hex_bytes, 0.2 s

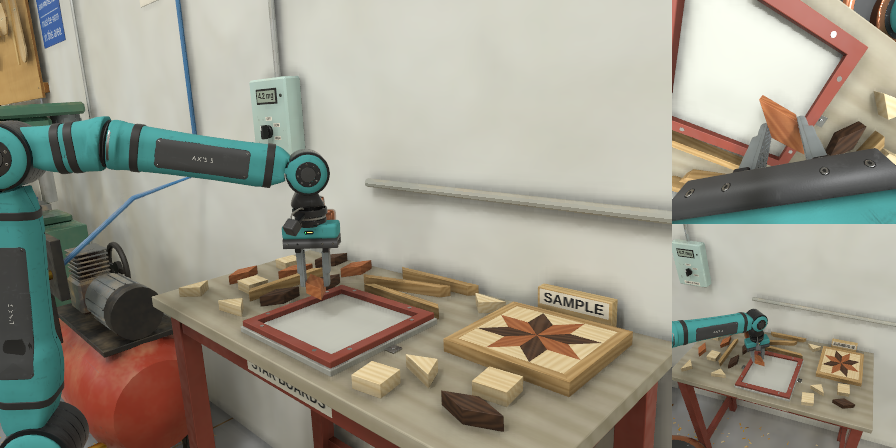R -68 359 1065, 0 100 1, -99 -1 15, 37. Camera 1291, -2 22 97, 100 7 0

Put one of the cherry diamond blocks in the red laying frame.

83877F83980681479CC09
